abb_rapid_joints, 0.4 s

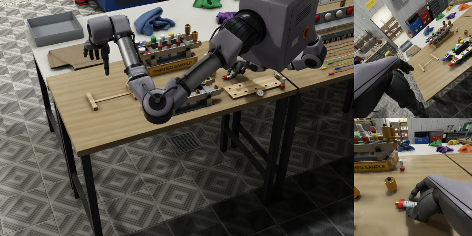R joints -20 21 87 10 -22 69, 388 -408 21, 38 44 -81, 67 -73 -9, 9, tips 16 30 123, 22 63 125, 5 44 73, -11 40 65, -27 38 59. L joints 23 63 119 80 -86 -3, 480 400 458, 0 0 -100, -82 57 0, 96, tips 15 12 123, 26 -105 124, 5 -106 125, -16 -106 122, -40 -102 103. Torso joints 704. Base. Camera -590 1421 1335, 46 -64 -61, -81 -58 -1
T_ROB_R: MoveAbsJ [-20.3,21.3,87.3,10.3,-22.2,68.7], vmax, fine, tool0;
T_ROB_R: g_MoveTo 8.7;
T_ROB_R: Set_thumb [15.5,29.7,123.5];
T_ROB_R: Set_index [21.9,63.0,124.7];
T_ROB_R: Set_middle [5.0,43.7,73.4];
T_ROB_R: Set_ring [-11.3,39.6,65.4];
T_ROB_R: Set_little [-27.1,37.7,59.2];
T_ROB_L: MoveAbsJ [23.0,62.7,118.9,80.1,-86.2,-3.4], vmax, fine, tool0;
T_ROB_L: g_MoveTo 96.0;
T_ROB_L: Set_thumb [15.0,12.0,123.1];
T_ROB_L: Set_index [25.9,-105.4,124.4];
T_ROB_L: Set_middle [5.0,-106.2,125.3];
T_ROB_L: Set_ring [-16.1,-106.3,121.7];
T_ROB_L: Set_little [-39.7,-102.0,103.2];
Set_torso [703.5];
Set_base [0.0,0.0,0.0];

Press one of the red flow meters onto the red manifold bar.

T_ROB_R: MoveAbsJ [-19.6,20.7,85.6,10.4,-21.2,68.1], vmax, fine, tool0;
T_ROB_R: g_MoveTo 4.5;
T_ROB_R: Set_thumb [15.1,33.1,124.1];
T_ROB_R: Set_index [22.0,60.9,125.2];
T_ROB_R: Set_middle [5.0,43.5,74.1];
T_ROB_R: Set_ring [-11.3,39.9,66.1];
T_ROB_R: Set_little [-27.1,37.7,59.9];
T_ROB_L: Set_thumb [15.0,11.9,123.1];
Set_base [0.0,0.1,0.0];
